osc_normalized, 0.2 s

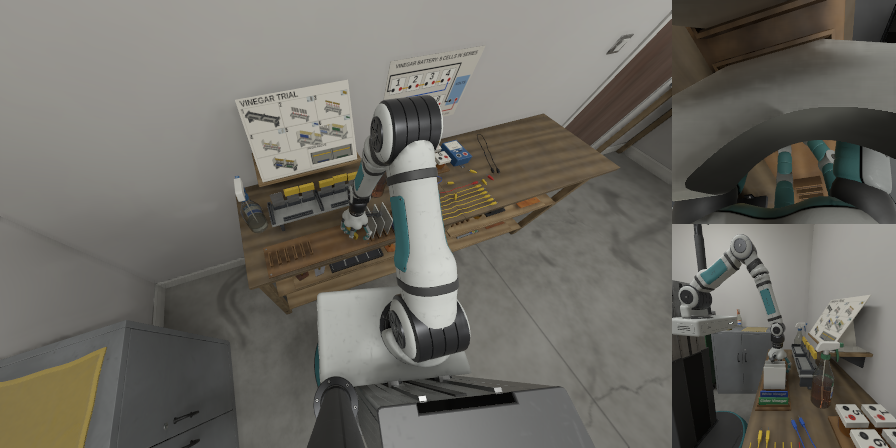R 499 62 28, -2 3 -100, -59 81 4, 15, tips 0 -9 147, 58 -19 146, 10 16 149, -10 15 149, -59 -19 146. Base. Head -5 58. Camera 10 181 892, 52 -5 -85, -9 -100 0

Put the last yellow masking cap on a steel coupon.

[0.000, 0.000, 0.000, 0.000, 0.000, 0.000, 1.00, 0.000, 0.014, -0.016, 0.000, 0.000, 0.000, 0.000, 0.000, 0.000, 0.000, 0.000, 0.000, 0.000, 0.000, 0.000, 0.000, 0.000, 0.000, 0.000, 0.000]
